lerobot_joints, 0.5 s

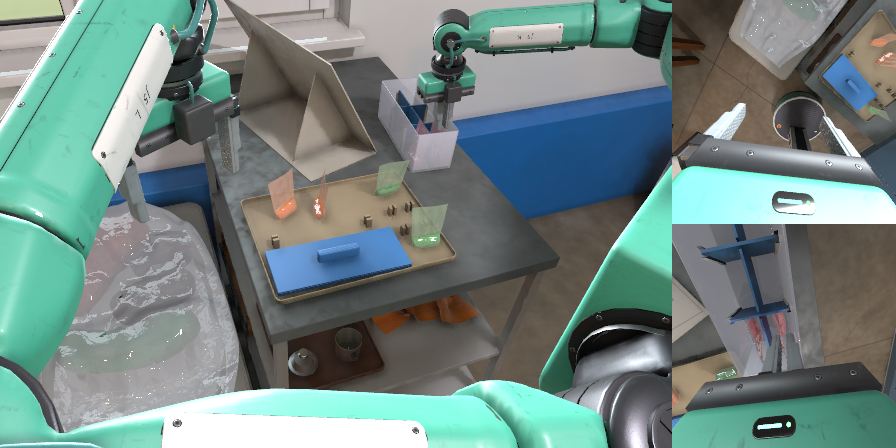R joints 95 59 -106 90 -90 84 -116, 609 -431 898, -5 -8 -100, -55 -83 10, 8. L joints 114 51 -90 104 -70 104 -125, 539 266 1159, 0 0 -100, 0 -100 0, 110. Torso joints 602. Base. Camera 127 510 1530, 46 -57 -68, -75 -66 5
{"right_j1.pos": 95.2, "right_j2.pos": 58.8, "right_j3.pos": -105.5, "right_j4.pos": 90.2, "right_j5.pos": -89.9, "right_j6.pos": 83.9, "right_j7.pos": -115.5, "right_grip.pos": 7, "left_j1.pos": 114.4, "left_j2.pos": 51.0, "left_j3.pos": -90.5, "left_j4.pos": 103.6, "left_j5.pos": -70.4, "left_j6.pos": 104.1, "left_j7.pos": -125.0, "left_grip.pos": 100, "t1.pos": 602.4, "forward.pos": 0.0, "left.pos": 0.0, "turn_left.pos": 0.0}

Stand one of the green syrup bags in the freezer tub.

{"right_j1.pos": 97.5, "right_j2.pos": 57.6, "right_j3.pos": -103.2, "right_j4.pos": 92.1, "right_j5.pos": -86.9, "right_j6.pos": 87.5, "right_j7.pos": -98.8, "right_grip.pos": 8, "left_j1.pos": 114.2, "left_j2.pos": 51.1, "left_j3.pos": -90.6, "left_j4.pos": 103.8, "left_j5.pos": -70.6, "left_j6.pos": 103.9, "left_j7.pos": -125.0, "left_grip.pos": 100, "t1.pos": 605.3, "forward.pos": 0.0, "left.pos": 0.1, "turn_left.pos": 0.0}
